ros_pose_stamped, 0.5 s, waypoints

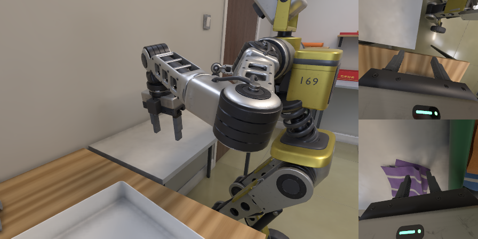R 461 -326 36, -1 15 -99, 3 -99 -15, 40. L 223 369 159, 0 -17 -98, -100 1 0, 70. Base. Camera -150 805 413, 57 -74 -35, -79 -61 1
right_pose: {position: {x: 0.4609, y: -0.3259, z: 0.0358}, orientation: {x: -0.997, y: -0.014, z: 0.004, w: 0.076}}
right_gripper: {position: 0.0401}
left_pose: {position: {x: 0.2228, y: 0.3692, z: 0.1585}, orientation: {x: 0.702, y: -0.707, z: 0.063, w: 0.060}}
left_gripper: {position: 0.0696}
base: {forward: 0.0000, left: 0.0000, turn_left: 0.000}

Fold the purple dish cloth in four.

right_pose: {position: {x: 0.4541, y: -0.3336, z: 0.0338}, orientation: {x: -0.997, y: 0.003, z: 0.003, w: 0.073}}
right_gripper: {position: 0.0566}
left_pose: {position: {x: 0.2228, y: 0.3692, z: 0.1585}, orientation: {x: 0.702, y: -0.706, z: 0.065, w: 0.063}}
base: {forward: 0.0005, left: 0.0000, turn_left: 0.000}
